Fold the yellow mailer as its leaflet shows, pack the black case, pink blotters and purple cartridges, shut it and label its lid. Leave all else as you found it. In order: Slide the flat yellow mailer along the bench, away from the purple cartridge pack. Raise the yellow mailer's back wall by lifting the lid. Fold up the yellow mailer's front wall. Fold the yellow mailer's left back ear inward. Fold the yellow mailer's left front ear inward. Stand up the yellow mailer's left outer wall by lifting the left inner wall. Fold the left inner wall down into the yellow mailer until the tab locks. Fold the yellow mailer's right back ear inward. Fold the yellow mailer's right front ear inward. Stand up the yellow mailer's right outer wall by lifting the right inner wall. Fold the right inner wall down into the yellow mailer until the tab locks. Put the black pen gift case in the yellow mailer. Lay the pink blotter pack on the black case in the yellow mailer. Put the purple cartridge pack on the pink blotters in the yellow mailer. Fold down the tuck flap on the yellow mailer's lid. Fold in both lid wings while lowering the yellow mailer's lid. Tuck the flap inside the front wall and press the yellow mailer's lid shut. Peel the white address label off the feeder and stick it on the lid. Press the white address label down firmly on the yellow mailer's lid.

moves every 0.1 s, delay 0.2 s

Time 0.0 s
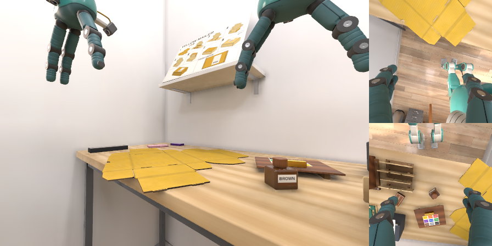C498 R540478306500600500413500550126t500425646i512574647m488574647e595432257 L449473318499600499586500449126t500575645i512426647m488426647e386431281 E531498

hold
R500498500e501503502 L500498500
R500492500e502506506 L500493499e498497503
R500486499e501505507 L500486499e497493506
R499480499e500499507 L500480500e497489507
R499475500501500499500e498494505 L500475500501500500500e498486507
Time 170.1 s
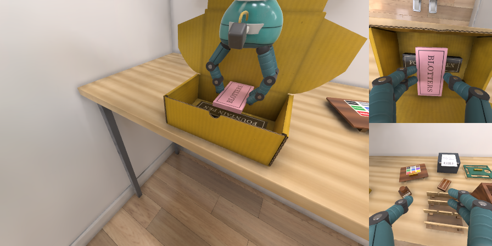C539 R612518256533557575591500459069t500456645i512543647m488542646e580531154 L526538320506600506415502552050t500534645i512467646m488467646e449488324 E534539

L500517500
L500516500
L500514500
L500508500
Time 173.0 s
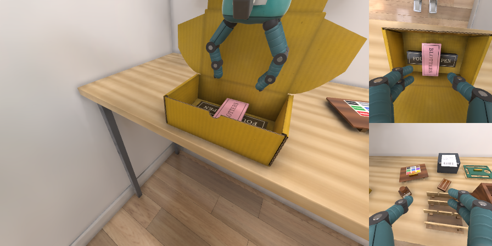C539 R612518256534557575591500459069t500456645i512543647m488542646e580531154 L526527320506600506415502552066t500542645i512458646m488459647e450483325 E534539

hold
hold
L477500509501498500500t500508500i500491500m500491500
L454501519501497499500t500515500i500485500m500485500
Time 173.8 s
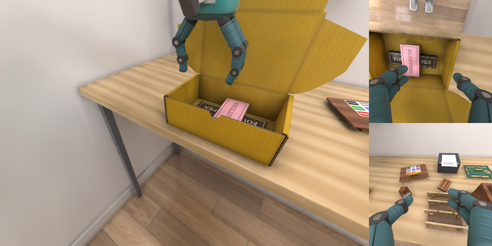C539 R612518256533557575591500459069t500456645i512543647m488542646e580531154 L505527328507599509413502549094t500556645i512445646m488445647e428481325 E534539

L457504519501498500500
L461504518501498500500
L465504517501498500500
L469504516501498499500
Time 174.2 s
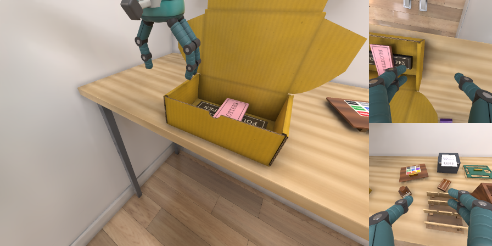C539 R612518256533557575591500459069t500456645i512543647m488542646e580531154 L487529337508599510411502546095t500557645i512445646m488445647e409477320 E534539

L475505514
L479506513501499500500
L484507515
L488508519501499500500
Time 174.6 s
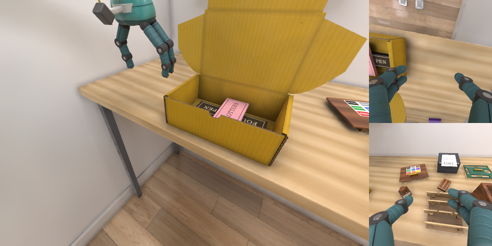C539 R612518256533557575591500459069t500456645i512543647m488542646e580531154 L475531343508599512410502545096t500557645i512444646m488445647e399473316 E534539

L493511525
L497513532
L501516538500499500500
L504517542
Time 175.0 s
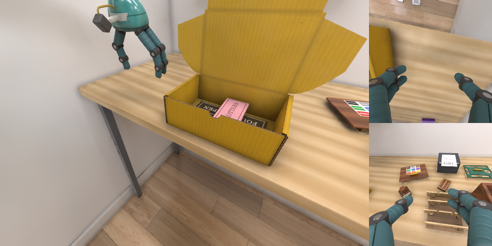C539 R612518256533557575591500459069t500456645i512543647m488542646e580531154 L472535354508599512410502544096t500557645i512444646m488445647e399474316 E534539

L508520546
L511521550
L514522552
L515520548502499500500
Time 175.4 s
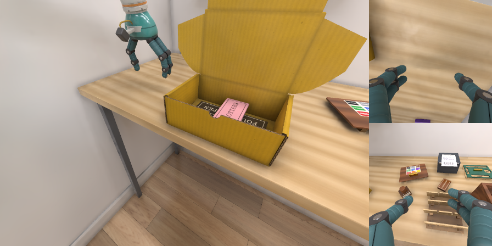C539 R612518256534557575591500459069t500456645i512543647m488542646e580531154 L474544373508599512410502543096t500557645i512444646m488445647e411482320 E534539

L511513530
hold
hold
hold
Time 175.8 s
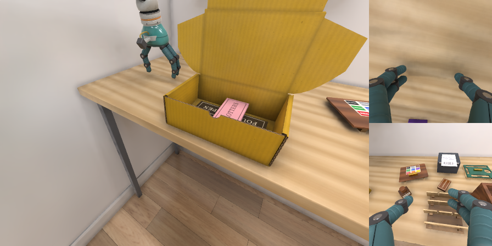C539 R612518256534557575591500459069t500456645i512543647m488542646e580531154 L479549386508599513409502542096t500557645i512444646m488445647e424485323 E534539

B501500500
B508500500
B520500500
B534500500
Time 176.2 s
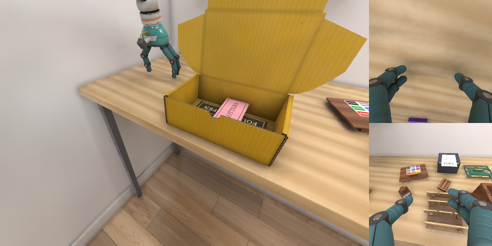C539 R612518256534557575591500459069t500456645i512543647m488542646e580531155 L479549386508599514409502542096t500557645i512444646m488445647e424485324 E534539

B547500500
B556500501
B561500501
B562501501
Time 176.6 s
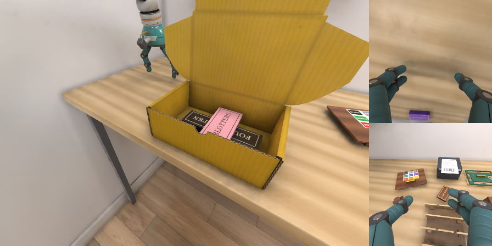C539 R612518256534557575591500459069t500456645i512543647m488542646e580531154 L479549386508599514409502542096t500557645i512444646m488445647e424485324 E534539

B559501500
B552500500
B543500500
B530500500
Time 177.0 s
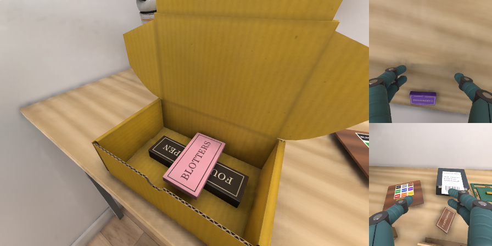C539 R612518256533557575591500459069t500456645i512543647m488542646e580531154 L479550386508599513409502542096t500557645i512444646m488445647e424485323 E534539

B516500500
hold
hold
hold
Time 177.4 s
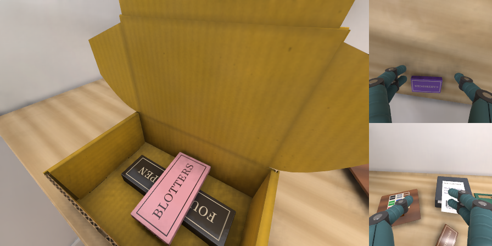C539 R612518256533557575591500459069t500456645i512543647m488542646e580531154 L479550386508599513409502542096t500557645i512444646m488445647e424485323 E534539

hold
hold
hold
hold
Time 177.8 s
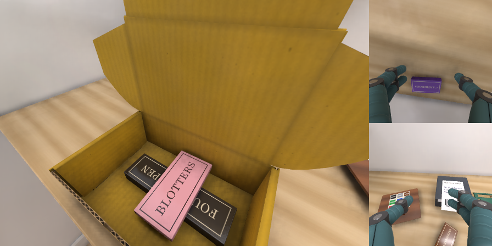C539 R612518256533557575591500459069t500456645i512543647m488542646e580531154 L479550386508599513409502542096t500557645i512444646m488445647e424485323 E534539

L509500513
L518502526
L519503525
L513503517t500496500i500503500m500503500
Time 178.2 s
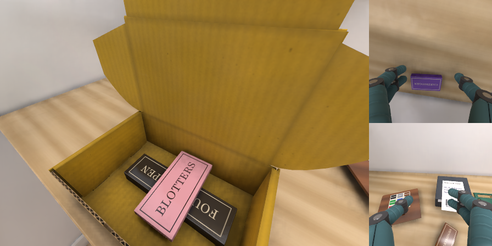C539 R612518256534557575591500459069t500456645i512543647m488542646e580531154 L482550392508599513409502542096t500557645i512444646m488445647e432485325 E534539

L506502510t500494500
L501503504t500497500
L499505501t500497500i500503500m500502500
L500507499t500501500i500501500m500501500
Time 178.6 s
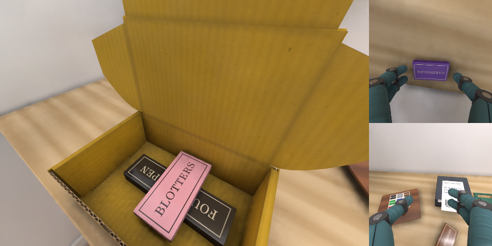C539 R612518256534557575591500459069t500456645i512543647m488542646e580531154 L486551397508599513409502542089t500553645i512447646m488447647e442484326 E534539

L500507499t500499500i500503500m500503500
L500507500t500501500i500499500m500500501
Lm500499500
L500505500m500499500
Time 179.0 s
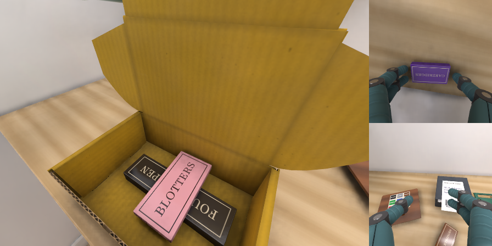C539 R612518256534557575591500459069t500456645i512543647m488542646e580531154 L486553396509599513409502542087t500553645i512448646m488449647e442486325 E534539

Li500499501
hold
Lt500496500i500506501m500504500
Lt500488500i500512501m500511500
Lm500512500
Lt500498501i500504501m500501500
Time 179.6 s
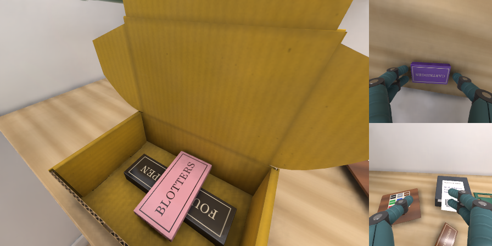C539 R612518256533557575591500459069t500456645i512543647m488542646e580531154 L486553396509599513409503542084t500551645i512449646m488451647e443486325 E534539

Lt500495500i500509500m500503500
Lt500489499i500513500m500507499
Lt500486499i500515500m500510500
L498505501t500484498i500518499m500513499
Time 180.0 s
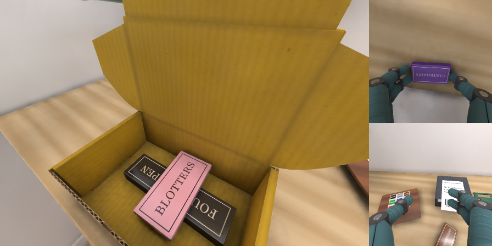C539 R612518256533557575591500459069t500456645i512543647m488542646e580531154 L486553396509599513409503542073t500544645i512452646m488457647e443486325 E534539

Lt500485498i500516499m500515498
Lt500485498m500517498
hold
L498504501t500486499i500513500m500514499
L498500501t500487499
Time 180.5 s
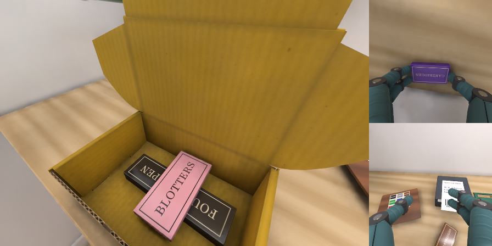C539 R612518256533557575591500459069t500456645i512543647m488542646e580531154 L486553396509599513409503542068t500542645i512456646m488457647e443486325 E534539

L498496501t500488499i500512500
L498492501i500511500m500513499
L500490500i500510500m500512499
L500493499
hold
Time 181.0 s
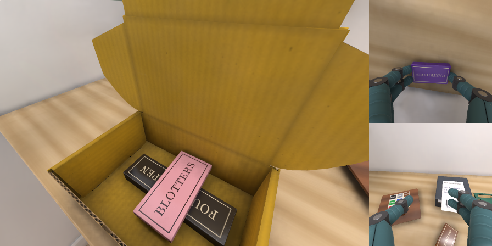C539 R612518256534557575591500459069t500456645i512543647m488542646e580531154 L486551396508599513409502542068t500543646i512458646m488458647e442484326 E534539

hold
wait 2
B499500500
B493500500
B481500500
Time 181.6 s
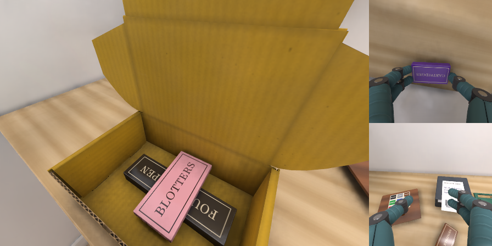C539 R612518256534557575591500459069t500456645i512543647m488542646e580531154 L485550396508599514409502542068t500543646i512458647m488458647e441484326 E534539

B467499500
B454499500
B445499500
B440498501
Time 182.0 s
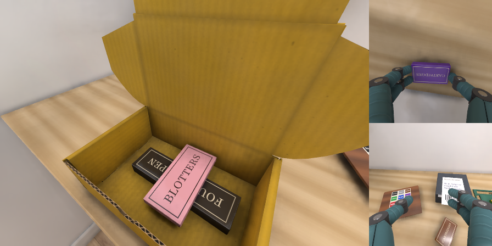C539 R612518256533557575591500459069t500456645i512543647m488542646e578531151 L485550396508599513409502542068t500543646i512458647m488458647e439484323 E534539

B438498501
B438499500
B442499500
B450499500
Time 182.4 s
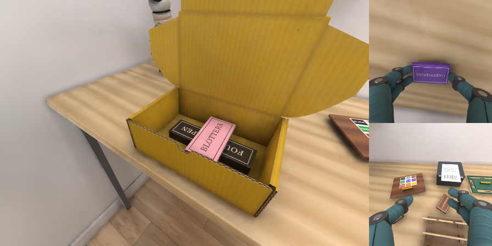C539 R612518256533557575591500459069t500456645i512543647m488542646e578531151 L485550396508599513409502542068t500543646i512458647m488458647e439484323 E534539

B460499500
B472499500
B486499500
hold
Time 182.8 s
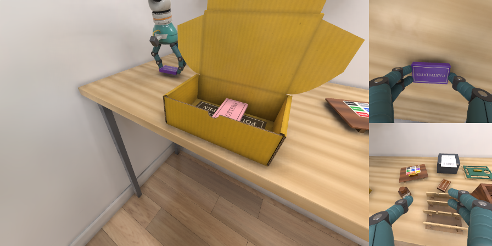C539 R612518256534557575591500459069t500456645i512543647m488542646e580532154 L486550396508599514409502542068t500543646i512458647m488458647e441484325 E534539

hold
hold
hold
hold
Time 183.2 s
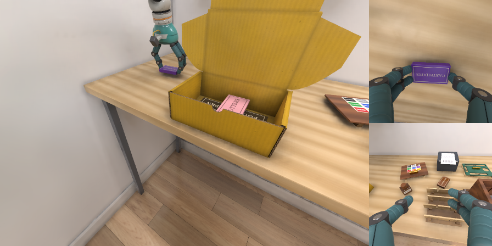C539 R612518256533557575591500459069t500456645i512543647m488542646e580531154 L485550396508599513409502542068t500543646i512458647m488458647e441484325 E534539

hold
hold
L492490488
L484480475
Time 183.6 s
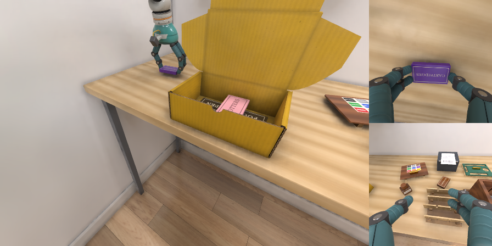C539 R612518256533557575591500459069t500456645i512543647m488542646e580531154 L485550396508599514409502542068t500543646i512458647m488458647e441484326 E534539

L479476468
L482478466
L485480466
L486482466
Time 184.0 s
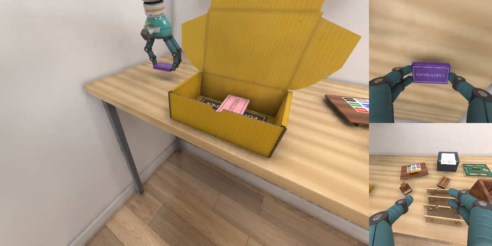C539 R612518256533557575591500459069t500456645i512543647m488542646e580531154 L479542386508599514409501542068t500543646i512458647m488458647e421482324 E534539

L487484464499501500500
L490486462499502500500
L495487459499503500500
L499488456499505500500
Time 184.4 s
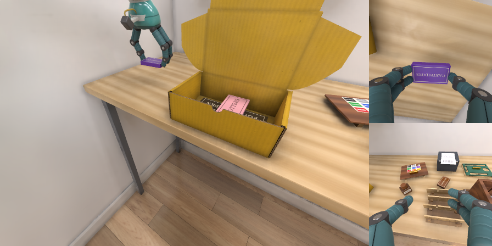C539 R612518256533557575591500459069t500456645i512543647m488542646e580531154 L474534371508599514410501543068t500543646i512458647m488458647e407478319 E534539

L504489457499506500500
L507491459499505500500
L512494467499504500500e499495500
L517496474499503500500
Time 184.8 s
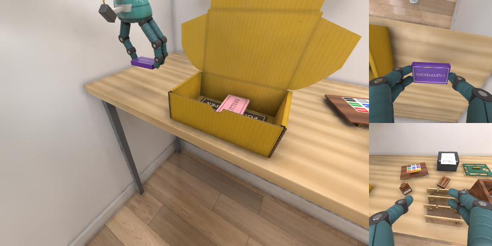C539 R612518256533557575591500459069t500456645i512543647m488542646e580531154 L474529353509599513413501549068t500543646i512458647m488458647e399474316 E534539

L522497482499502500500
L525499487
L527500489
L529500488
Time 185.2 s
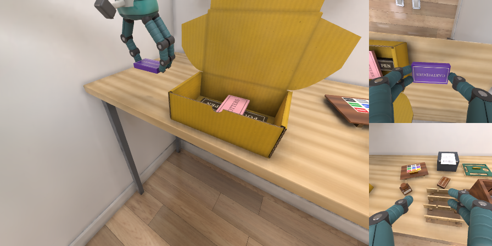C539 R612518256533557575591500459069t500456645i512543647m488542646e580531154 L482528343509599512415502552068t500543646i512458647m488458647e405476319 E534539

L533500488
L535500487
L537500485
L539500485
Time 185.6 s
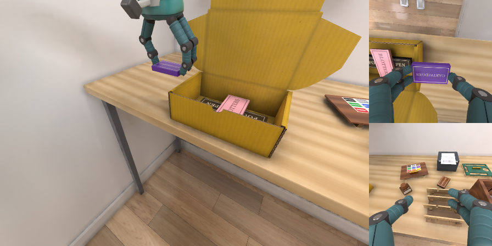C539 R612518256534557575591500459069t500456645i512543647m488542646e580531154 L495528337509599512415502552068t500543646i512458647m488458647e418481323 E534539

L541500484
L543500483
L545500483501500499500
L546499483
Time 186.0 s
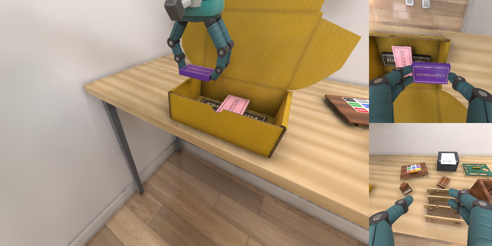C539 R612518256534557575591500459069t500456645i512543647m488542646e580531154 L512528331509599512415502552068t500543646i512458647m488458647e436485325 E534539

L532500487
L513500495
hold
hold
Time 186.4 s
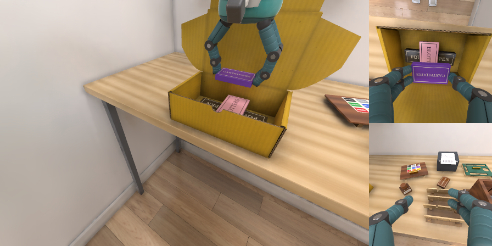C539 R612518256534557575591500459069t500456645i512543647m488542646e580531154 L527528325510599513415502552068t500543646i512458647m488458647e449486325 E534539

L499500500
hold
L500504500
L499513500
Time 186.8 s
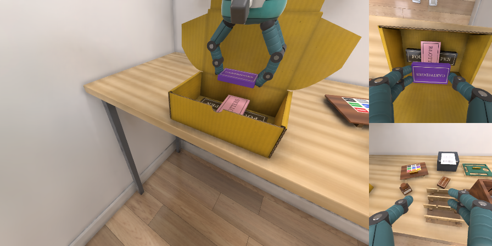C539 R612518256534557575591500459069t500456645i512543647m488542646e580531154 L527528325510599512415502552068t500543646i512458647m488458647e449486325 E534539

L499520500
L499520501
L499519500
L500517500
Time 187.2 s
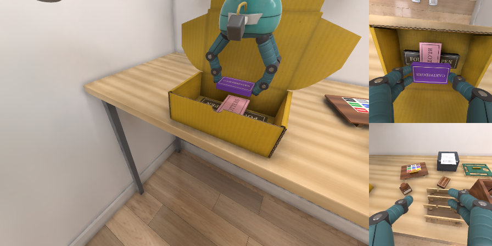C539 R612518256533557575591500459069t500456645i512543647m488542646e580531154 L527535325510599512415502552068t500543646i512458647m488458647e448489324 E534539

L500516500
L500515500
L500514500
L500511500
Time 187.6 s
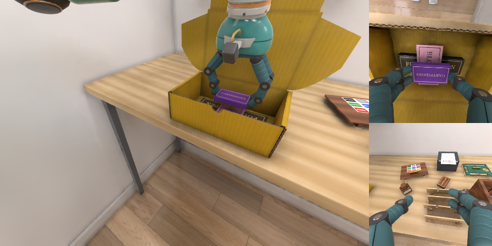C539 R612518256533557575591500459069t500456645i512543647m488542646e580531154 L527542325510599512415502552068t500543646i512458647m488458647e447492323 E534539

L500509500
hold
hold
hold
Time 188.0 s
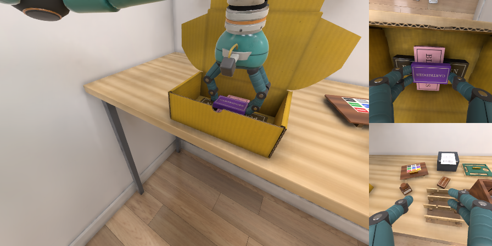C539 R612518256534557575591500459069t500456645i512543647m488542646e580531154 L527545325510599512415502552068t500543646i512458647m488458647e447494322 E534539

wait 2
L500501500t500490499i500508499m500509499
Lt500497500i500503500m500503500
Lt500501500i500499500m500499500
Lt500502500i500498500m500498500
Lt500503500i500496500m500497500
Lt500503500i500496500m500496500
Lt500506500i500494500m500494500
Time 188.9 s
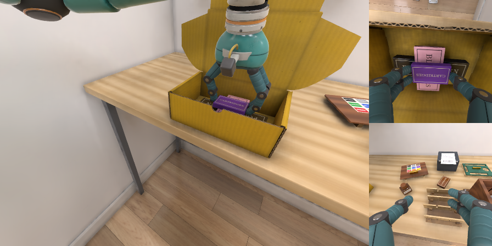C539 R612518256533557575591500459069t500456645i512543647m488542646e580531154 L527545325510599512415502552072t500546646i512456647m488456647e447494322 E534539

Li500496500
Lt500503500
hold
L500499500
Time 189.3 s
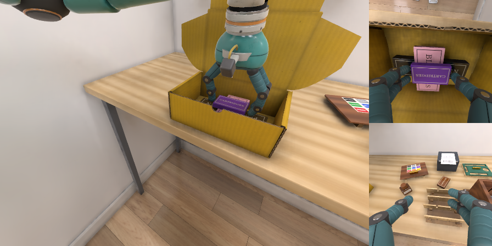C539 R612518256534557575591500459069t500456645i512543647m488542646e580531154 L527545325510599512415502552084t500551646i512451647m488451647e447494322 E534539

L500495500
L500490500
L500482500
L500474500
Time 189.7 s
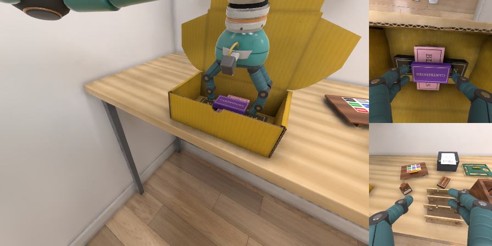C539 R612518256534557575591500459069t500456645i512543647m488542646e580531154 L527543325510599513415502552084t500551646i512450647m488450647e447493322 E534539

L500465500
L500463499
L500475500
hold
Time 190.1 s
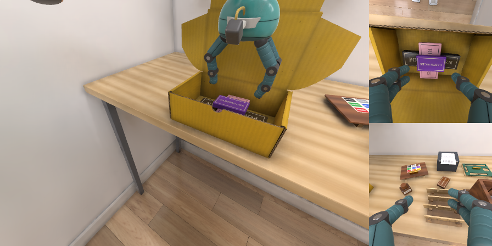C539 R612518256534557575591500459069t500456645i512543647m488542646e580531154 L527529325510599513415502552084t500551646i512450647m488450647e448487324 E534539

hold
hold
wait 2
B496499501
B484496504
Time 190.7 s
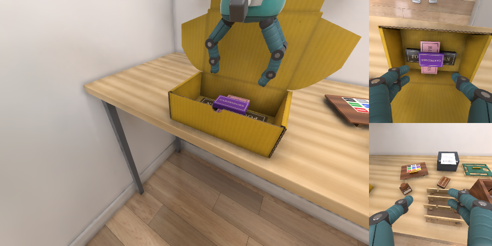C539 R612518256533557575591500459069t500456645i512543647m488542646e580531154 L527527325510599512415502552084t500551646i512450647m488450647e448486325 E534539

B470493508
B462491510
B464491510
B476494506
